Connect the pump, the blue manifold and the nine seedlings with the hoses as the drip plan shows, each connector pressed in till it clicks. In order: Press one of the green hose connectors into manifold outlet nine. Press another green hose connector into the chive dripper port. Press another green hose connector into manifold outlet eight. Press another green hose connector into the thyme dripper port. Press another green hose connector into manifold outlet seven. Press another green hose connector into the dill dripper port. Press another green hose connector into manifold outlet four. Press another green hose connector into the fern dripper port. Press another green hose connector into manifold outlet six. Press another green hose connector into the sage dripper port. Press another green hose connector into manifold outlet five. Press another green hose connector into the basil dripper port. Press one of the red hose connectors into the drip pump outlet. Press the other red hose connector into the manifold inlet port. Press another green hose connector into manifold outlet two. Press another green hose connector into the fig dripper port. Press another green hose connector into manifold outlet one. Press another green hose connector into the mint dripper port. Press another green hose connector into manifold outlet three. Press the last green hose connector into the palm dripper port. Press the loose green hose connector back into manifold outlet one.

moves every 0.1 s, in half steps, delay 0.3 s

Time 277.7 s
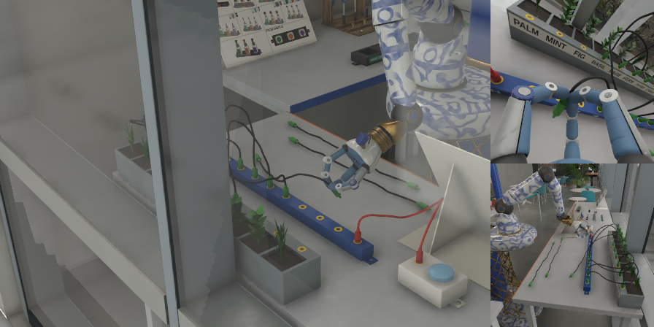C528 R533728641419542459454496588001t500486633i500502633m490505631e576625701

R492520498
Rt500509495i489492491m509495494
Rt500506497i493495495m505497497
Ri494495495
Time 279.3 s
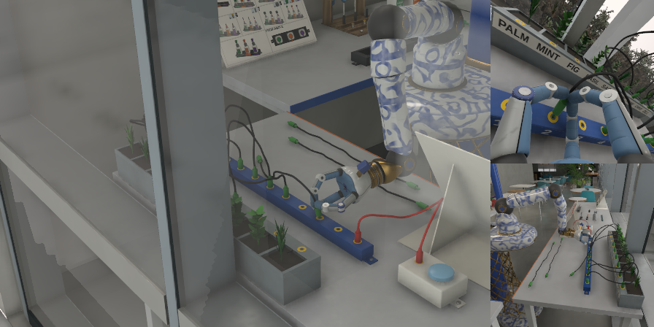C528 R525737638411513456455490589002t500486634i500502633m490506632e574650688

R514504509495500496500t500509494i491493491m508495494
R516504509495500497500t500510494i489492490m509494493
R514506509496500498500t500510493i488491489m511494492
R509506504497500497500t500511492i487491487m512493491
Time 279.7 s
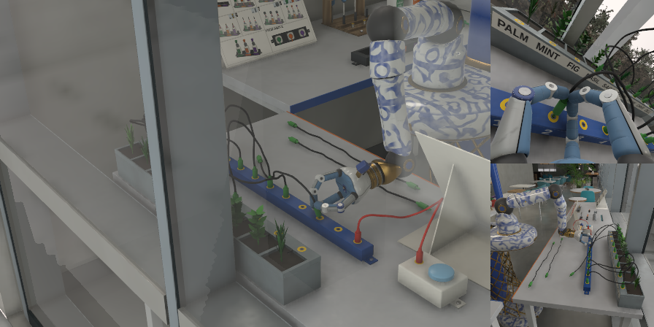C528 R525737638411513456455492589002t500486634i500502633m490506632e574651688

R505506503
R502504501500500500500
hold
hold
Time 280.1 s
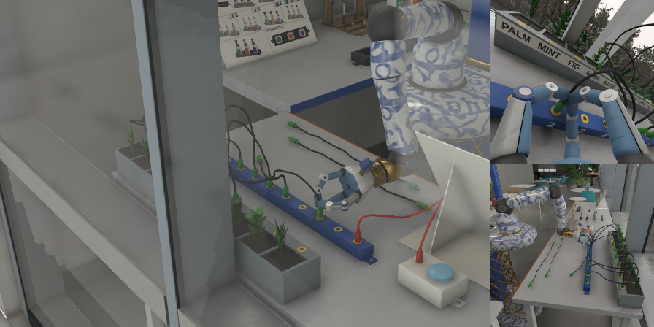C528 R528738640411514456455496589001t500487633i500502633m490506632e574651688

hold
R501504498524496511500
R502504496546492524500
R503504495559492529500i487491488
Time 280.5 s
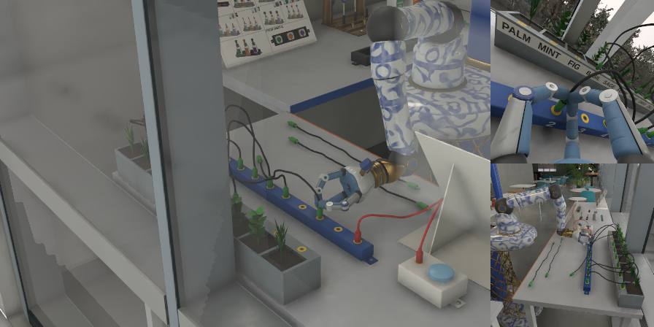C528 R528738640411513455455496589001t500487633i500502633m490506632e574651688

R500506496557492529500
R499506497537496519500
hold
R501506503504500500500
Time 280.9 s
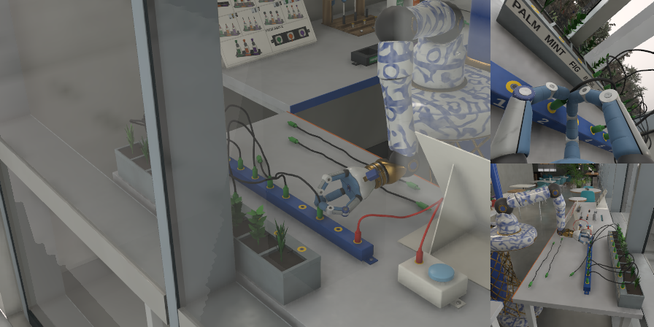C528 R528738639412513455453467582001t500487633i500502633m490505632e578650685

hold
hold
hold
R502504505t500516488i482488480m518490485
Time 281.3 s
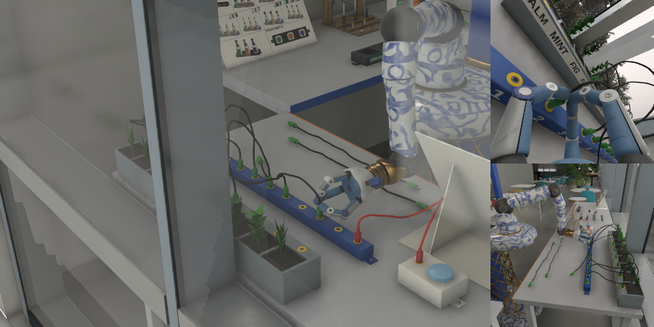C528 R528738638411513455455451575001t500487633i500502633m490505632e581650684

R503504508t500521483i476485471m523487477
R503506508t500521482i476484470m524487476
R500510504
R499516502t500521482m524487475
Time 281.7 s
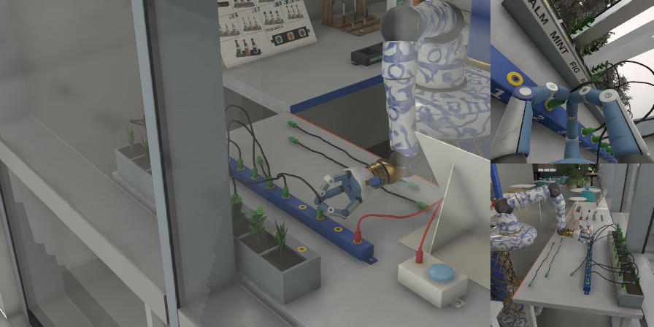C528 R528738639411513455455451575001t500487633i500502633m491505632e581650684

R499520502t500520483i476484471m523487476
R501522503t500520483
R500524504t500520482i476484470m524486475
Rt500521482
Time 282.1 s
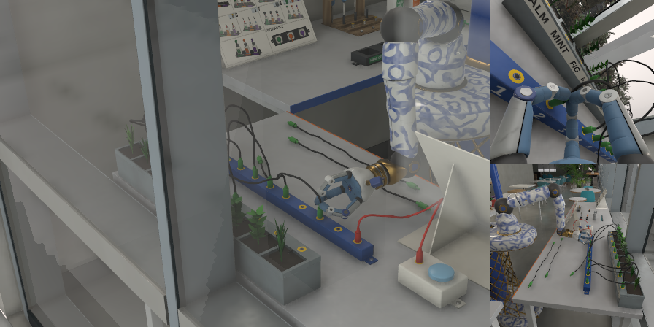C528 R528738639411513455455451575000t500488633i500502632m491505632e581650684

hold
hold
Rm523486474
R498510504t500518484i478485474m521487477
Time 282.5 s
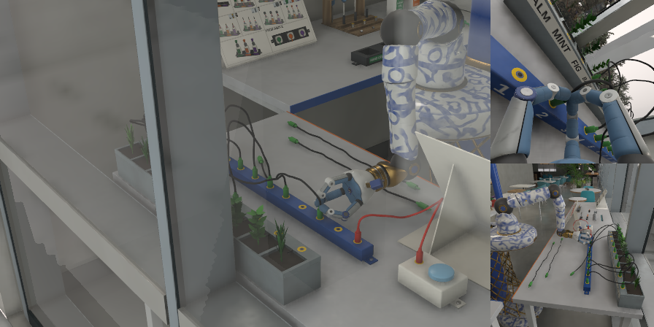C528 R529740639411512455455451575000t500489633i500503633m492505632e581652683

R498502504t500509492i491492487m511493488
R500496504t500502497i505500497m501499497
R500492504t500493499i516506500m492504500
R501492503t500486499i523510500m487506501
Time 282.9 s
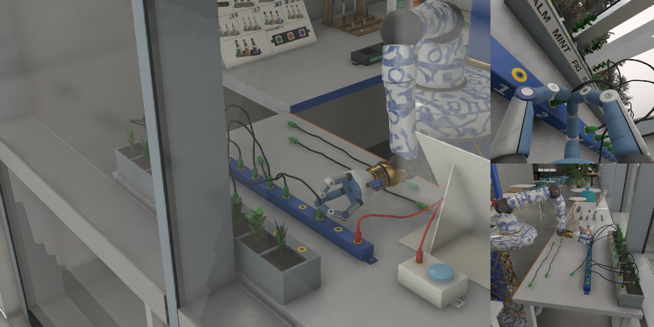C528 R528739639411513455455451575000t500489633i500503633m492505632e581652683

Rt500483500i526511500m486507502
Rt500488500i522510499
Rt500497500i514506499
Rt500502500i500500501m498501500
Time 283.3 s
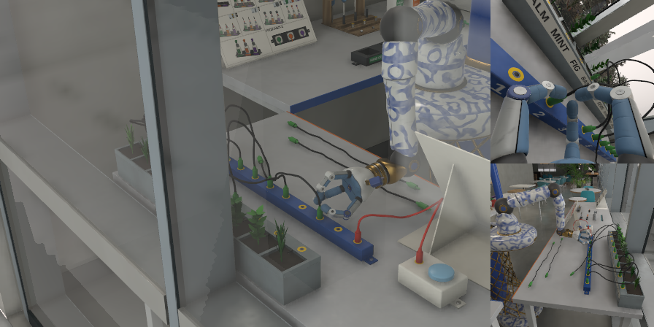C528 R528738640411514456455451575014t500482633i511507631m487508631e581650684

Rt500503500i494497502
Ri492497502
R505498503
R516494509i497499500
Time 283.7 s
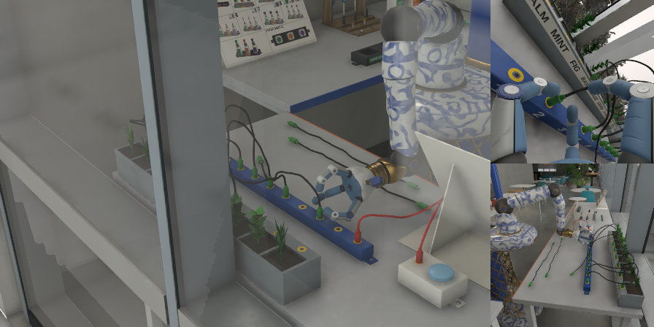C528 R528738639411513456455451574042t500472633i530516631m478513633e581650684

R532490517
R548488524
R563486531
R573486538
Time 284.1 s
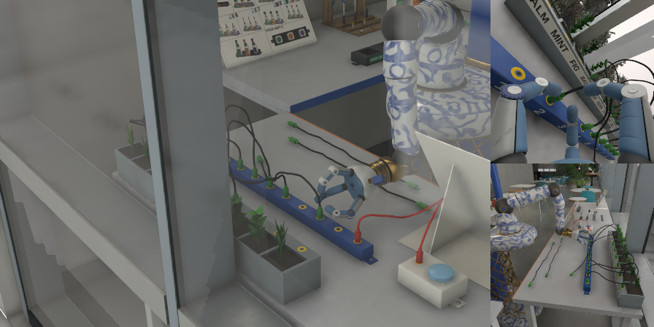C528 R531737641411514456455451574036t500474633i523513633m478513633e582649684

R554478554511502494500
R513466577533504480500
R472462595553502467500
R449468602563498459500
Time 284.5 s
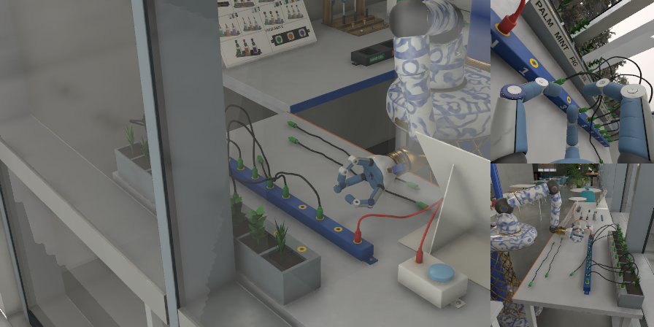C528 R544735648412515455454450574036t500474633i523513633m477513633e586646683

R437476603567490454500
R427476605566484449500
R421474609558478445500
R418474612550472444500
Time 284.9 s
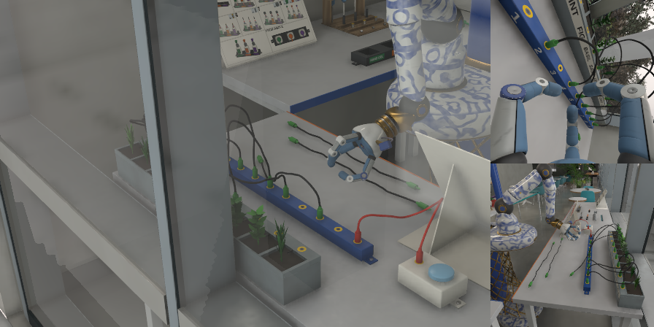C528 R538729667419549467441438552036t500474633i523513633m477513633e584621698

R414474610538464442500
R410472604522460442500e482500525
R408474609514456447500e443522522
R409480612508454455500
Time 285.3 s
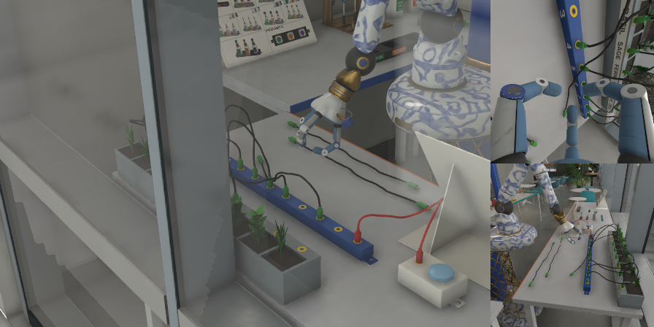C528 R523725689449584481414451516036t500474633i522513633m477513633e587602722

R416502606503458469500
R430534589502470486500
R453572560501482498500
R475604530
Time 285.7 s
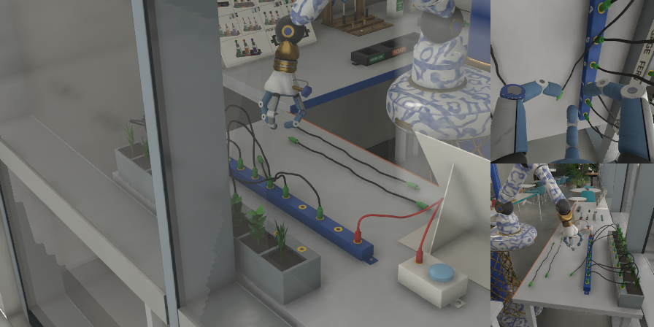C528 R505721711486597480403482483036t500474633i522513633m477513633e577605729

R490606511
R497582503
R500548500
hold
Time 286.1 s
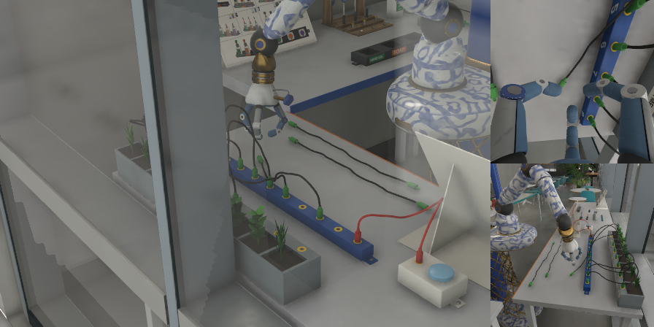C528 R497738722492597479405486472036t500474633i522513633m477513633e561617735

hold
R502498501500500500500
hold
R500500500
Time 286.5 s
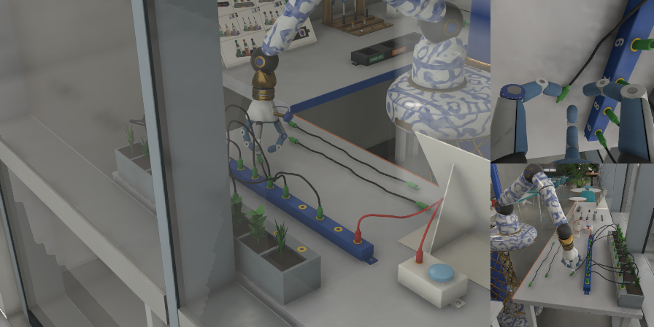C528 R497747722491597479405485472036t500474633i522513633m477513633e555623735

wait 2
R491520496498512499500t500502500i498499500m502499500
R484538492497524501500t500501499i498499499m502499499
R487544494497520501500t500504498i494496497m506496497
R496536498t500504500i497498500m503498500
R500526500t500501500i498499500m502499500
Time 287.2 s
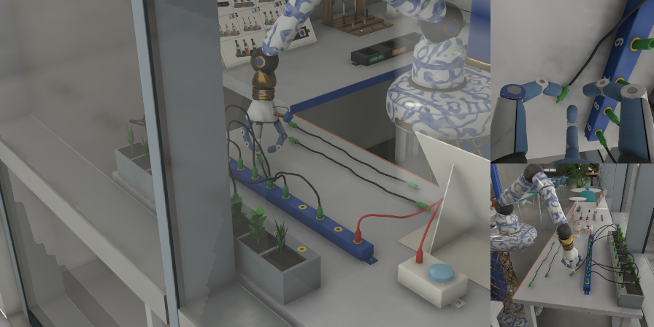C528 R497747722491597479405486473036t500474633i522513633m477513633e554624735

R500520500t500503499i496498498m504498498
R500512500t500502501i497498501m503499501
hold
R500508500t500501504i498499502m501499503
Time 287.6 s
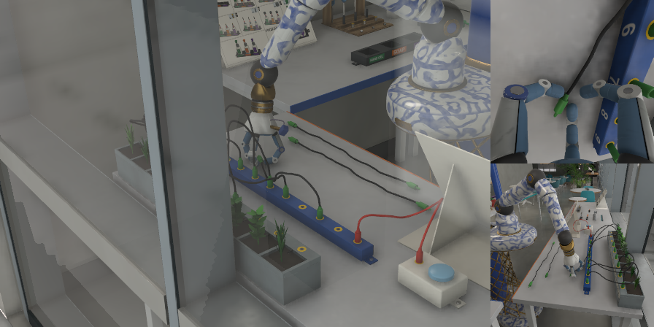C528 R495756721489597478402485484026t500479631i518511632m481511632e551630735

R503508499t500501503i496498501m502498502
Rt500501503i496498500m502498502
R503510499t500502502i496497500m502497501
R503510499i495497500m502497502
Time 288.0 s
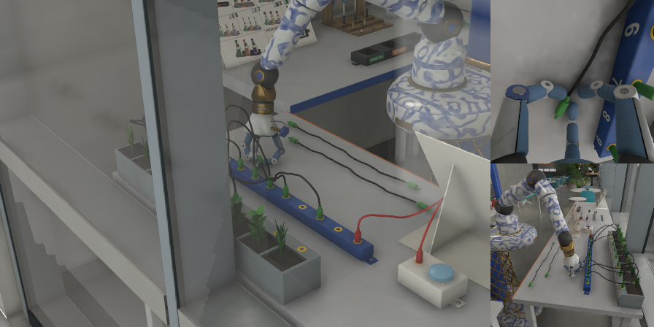C528 R495756721489597479402485484020t500482630i516509632m485509631e551630735

R503510499t500497502m498500501
R503510499i495497499
R504510500i495497499
Rt500496503i495497499
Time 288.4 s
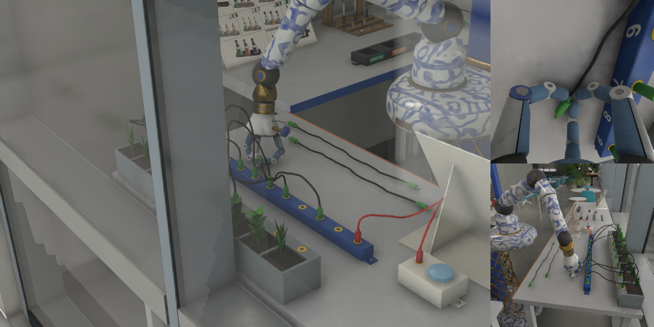C528 R495756721489597479402485484012t500485630i511506633m489508631e551630735

Ri495497499
Ri495497499
hold
Ri495497500
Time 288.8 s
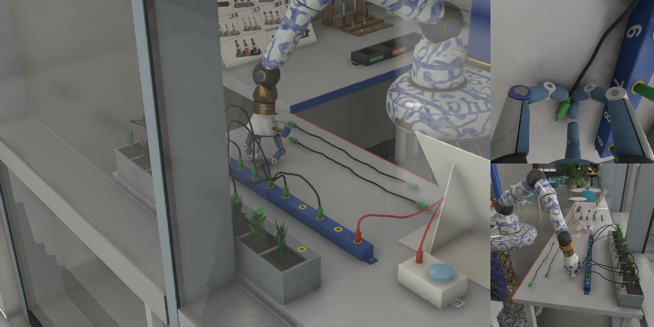C528 R496756721488597479402485484009t500485629i507504633m488509631e551629735

hold
Rt500500502i496498497m501498500
Rt500504499i492495493m506495496
Rt500508497i489493489m510492493
